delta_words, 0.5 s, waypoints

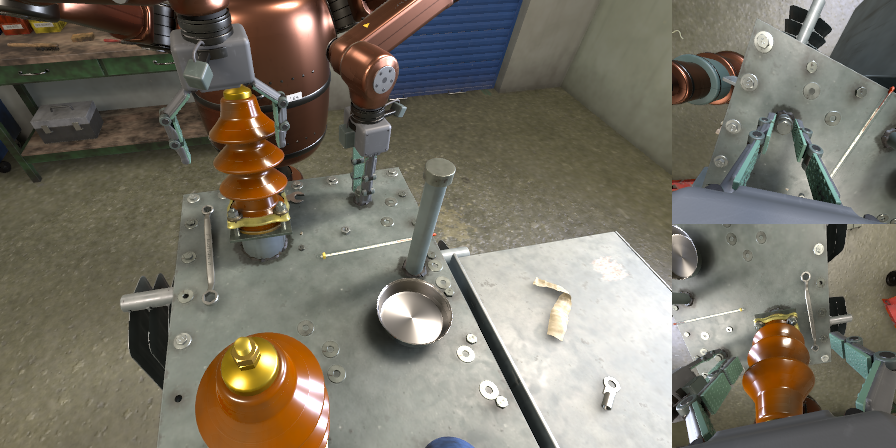R -161 367 500, 0 100 0, -95 0 -30, 138. L 60 557 625, 0 100 0, 36 0 -93, 31. Camera 594, 0 73 68, 100 -1 0

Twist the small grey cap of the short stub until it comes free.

R right 0 L left 1 up 3 away 1 cw 33 open 8
